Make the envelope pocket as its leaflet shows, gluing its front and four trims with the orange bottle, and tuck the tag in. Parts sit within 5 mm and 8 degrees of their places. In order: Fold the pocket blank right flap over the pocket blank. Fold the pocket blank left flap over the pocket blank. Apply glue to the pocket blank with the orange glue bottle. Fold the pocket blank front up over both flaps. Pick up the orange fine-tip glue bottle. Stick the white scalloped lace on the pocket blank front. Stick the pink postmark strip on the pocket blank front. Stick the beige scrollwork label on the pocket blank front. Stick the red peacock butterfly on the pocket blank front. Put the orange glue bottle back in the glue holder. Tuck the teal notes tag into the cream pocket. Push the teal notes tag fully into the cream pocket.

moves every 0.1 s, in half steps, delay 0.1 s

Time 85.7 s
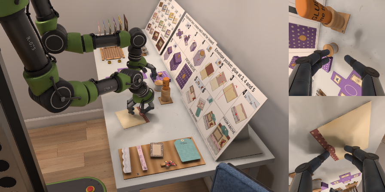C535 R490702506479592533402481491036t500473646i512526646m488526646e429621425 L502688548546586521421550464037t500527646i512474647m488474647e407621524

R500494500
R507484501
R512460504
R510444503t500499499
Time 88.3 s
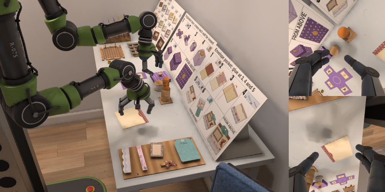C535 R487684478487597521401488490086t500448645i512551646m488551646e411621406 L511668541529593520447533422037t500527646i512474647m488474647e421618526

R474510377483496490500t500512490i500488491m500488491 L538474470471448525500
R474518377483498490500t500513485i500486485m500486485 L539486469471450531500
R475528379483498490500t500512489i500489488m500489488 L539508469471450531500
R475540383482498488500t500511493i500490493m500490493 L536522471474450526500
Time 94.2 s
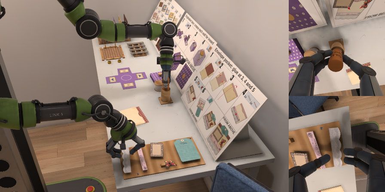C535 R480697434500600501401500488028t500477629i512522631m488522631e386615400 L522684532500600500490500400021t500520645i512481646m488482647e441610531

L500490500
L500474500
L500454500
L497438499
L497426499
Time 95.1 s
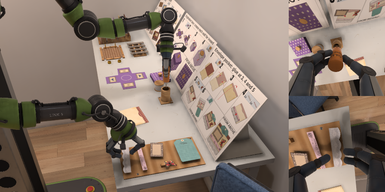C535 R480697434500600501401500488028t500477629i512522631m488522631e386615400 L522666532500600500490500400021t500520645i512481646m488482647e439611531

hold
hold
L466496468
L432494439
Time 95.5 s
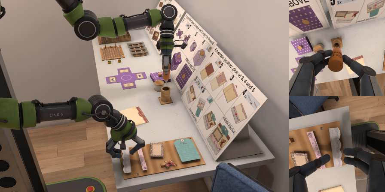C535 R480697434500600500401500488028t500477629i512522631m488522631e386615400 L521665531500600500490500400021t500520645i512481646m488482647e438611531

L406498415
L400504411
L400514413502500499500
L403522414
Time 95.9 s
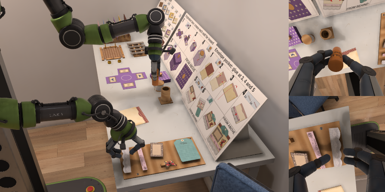C535 R480697434500600501401500488028t500477629i512522631m488522631e386615400 L505665516500600501490501400021t500520645i512481646m488482647e421618524

L404526416
L406530415
L406536415
L406540415
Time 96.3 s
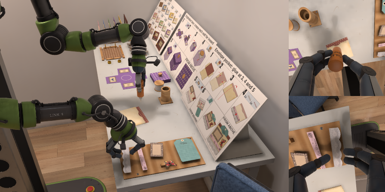C535 R480697434500600501401500488028t500477629i512522631m488522631e387615400 L489671501500600502490502400021t500520645i512481646m488482647e404622521

L407548419500500500500
L415550426
L441538450
L471518475
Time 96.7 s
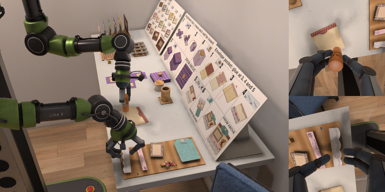C535 R480697434500600501401500488028t500477629i512522631m488522631e387615400 L474679487500600502490502401021t500520645i512481646m488482647e392622522

hold
L497500499
L498500501
hold
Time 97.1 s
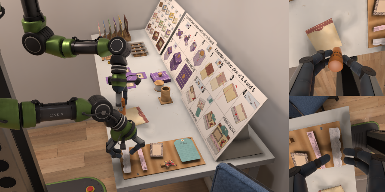C535 R480697434500600501401500488028t500477629i512522631m488522631e387615400 L473680486500600502490502400021t500520645i512481646m488482647e391622522

hold
R498514501
R496528501
R498534501
R498530501
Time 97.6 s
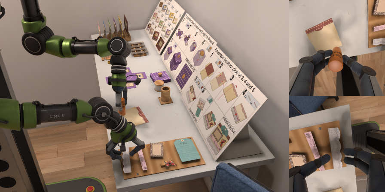C535 R480701434500600501401500488028t500477629i512522631m488522631e388615400 L473680487500600502490502400021t500520645i512481646m488482647e391622522

R497522499
R497516499
hold
hold
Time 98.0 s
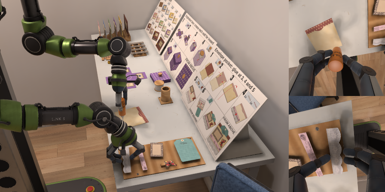C535 R480704434500600501401500488028t500477629i512522631m488522631e389616400 L473680487500600502490502400021t500520645i512481646m488482647e391622522

R498500501
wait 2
Rt500504500i500496500m500496500 L500516500
Rt500510500i500495500m500495500 L502530499
Rt500505500i500495500m500495500 L502536499
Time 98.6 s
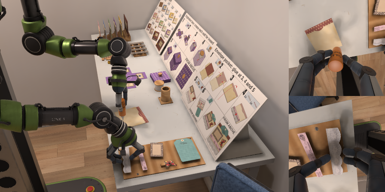C535 R479704434500600501401500488021t500481629i512519631m488519631e389616400 L474682486500600502490502400021t500520645i512481646m488482647e391622522

Rt500505500i500495500m500495500 L500530500
Rt500500499i500499499m500499499
Rt500501499i500499499m500499499 L499508503t500486495
L496500510
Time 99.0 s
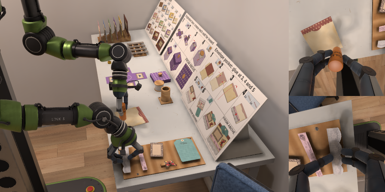C535 R479704434500600501401500488016t500484629i512517631m488517631e389616400 L474686487500600502490502400021t500520645i512481646m488482647e392622522

L491500521
L487498527
L486498529
L487498531
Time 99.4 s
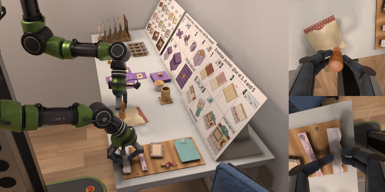C535 R479704434500600501401500488016t500484628i512518631m488518631e389616400 L472686491500600501490501400021t500520645i512482646m488482647e389622523

R500498500 L487500531
L488500530
L486500529
L486498529
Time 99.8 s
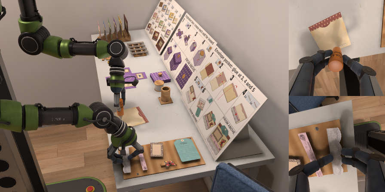C535 R480704434500600501401500488016t500484629i512517631m488517631e389616400 L470686496500600501490501400021t500520645i512482646m488482647e386621522

R498496501 L486498529
R498488501 L488500530
R498478501 L487500531
R498466501 L487500531
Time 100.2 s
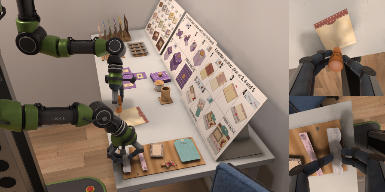C535 R480703434500600501401500488016t500484629i512517631m488517631e388615400 L468686501500600501490501400021t500520645i512482646m488482647e384621522

R497458499 L488498529
R497466499 L490498519
L495496509
R500496500 L499484503
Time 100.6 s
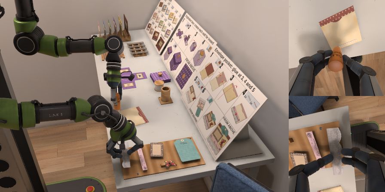C535 R479697434500600501401500488016t500484629i512517631m488517631e386615399 L466686505500600501490501400021t500520645i512482646m488482647e382621521

L500472500
L500474500
hold
hold
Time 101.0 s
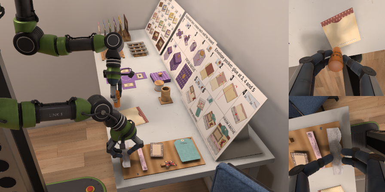C535 R480697434500600501401500488016t500484629i512517631m488517631e386615400 L466682505500600502490502400021t500520645i512482646m488482647e382621521

hold
R493474537498496501500 L523474514
R488452574497492499500 L550450528
R485444607499486498500 L576442541
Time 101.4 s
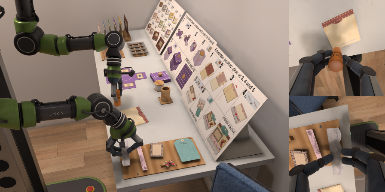C535 R479693439500600500401500486016t500484629i512517631m488517631e389615396 L470679507501600502490502401021t500520645i512482646m488482647e385621521

R483456619500486500500 L588456547
R481474626501484502500t500501500i500499500m500499500 L592482552
R480490628501484502500 L588502549
R480504628501484502500 L559508535
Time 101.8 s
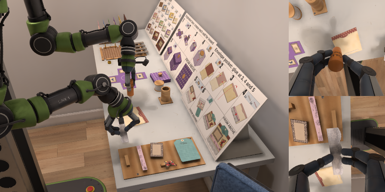C535 R476688460500600499403500477016t500484629i512517631m488517631e401618393 L485674516500600501490501400021t500520645i512482646m488482647e401622522

R478512627501484502500i500498499m500498499 L528504517
R478526623500484500500
R478540618502484499500
R480556611502486499500
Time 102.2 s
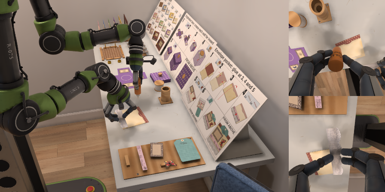C535 R472692482501600499405500468015t500484629i512516630m488516630e414621403 L489675518500600502490502400021t500520645i512482646m488482647e405621523

R484564601503488501500 Li500513495m500515494
R489548569501492502500
hold
R497506508
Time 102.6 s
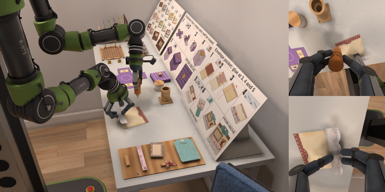C535 R470701496500600499407500463015t500484629i512516630m488516630e420622414 L489675518500600502490502400021t500520645i512482646m488482646e405621523

hold
hold
Rt500502499
hold
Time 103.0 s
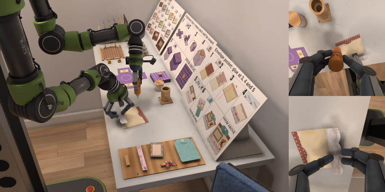C535 R469701496500600499407500463014t500484629i512516630m488516630e420622414 L489675518500600502490502400021t500520645i512482646m488482646e405621523

R499506498502498499500
R496518495
R493528494t500501500
R494528496
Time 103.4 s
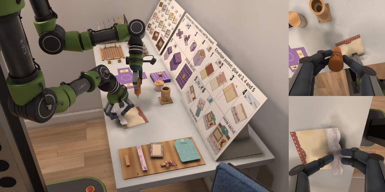C535 R469704496500600500408500462014t500485629i512516630m488516630e419622413 L489675518500600502490502400021t500520645i512482646m488482646e405621523

R497522497
R497516499
R499510498
hold
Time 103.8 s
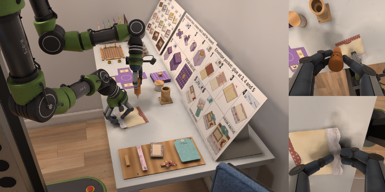C535 R469707495500600500408500462014t500485629i512516630m488516630e420622414 L489675518500600502490502400021t500520645i512482646m488482646e405621523

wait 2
Ri500499500m500499500
Rt500499500
Rt500497500i500501500m500501500
Rt500496501i500502501m500502501
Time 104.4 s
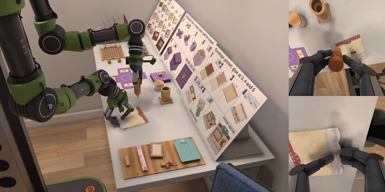C535 R469707495500600500408500462014t500484629i512516630m488516630e420622414 L489675518500600502490502400021t500520645i512482646m488482646e405621523

Ri500503501m500503501
hold
Rt500498500
hold
hold
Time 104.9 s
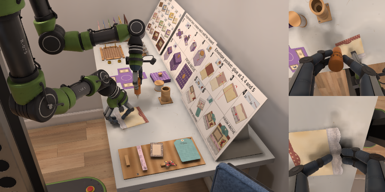C535 R469707495500600500408500462021t500481629i512518631m488518631e420622414 L489675518500600502490502400021t500520645i512482646m488482646e405621523

hold
Rt500495501i500504500m500504500
Rt500494501
hold
Rt500496500
Rt500498500
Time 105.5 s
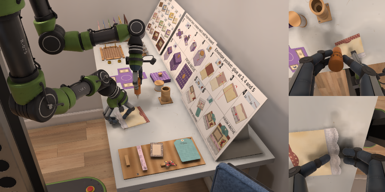C535 R469707495500600500408500462029t500476630i512522631m488522631e420622414 L489675518500600502490502400021t500520645i512482646m488482646e405621523

R498498501
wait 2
R499496498t500502500
R502490499501498497500
R504484500502500495500
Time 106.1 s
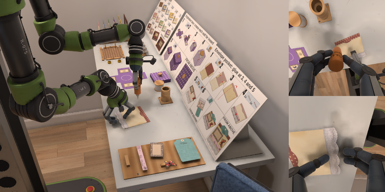C535 R469707495500600500408500462030t500475629i512522631m488522631e420622414 L489675518500600502490502400021t500520645i512482646m488482646e405621523

R515486505504500490500
R523490510508500482500
R526498511508500482500
R519504510507500484500
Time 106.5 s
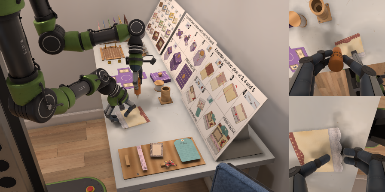C535 R472705497507600503408508462028t500477629i512522631m488522631e419622413 L489675518500600502490502400021t500520645i512482646m488482646e405621523

R510510504
R504512500502500495500
R502510499
hold
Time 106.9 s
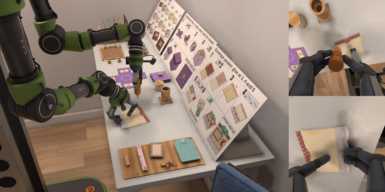C535 R475706498513599506409514462028t500477629i512522631m488522631e420622414 L489675518500600502490502400021t500520645i512482646m488482646e405621523

hold
R499502498
R499498498
R497492497498500501500
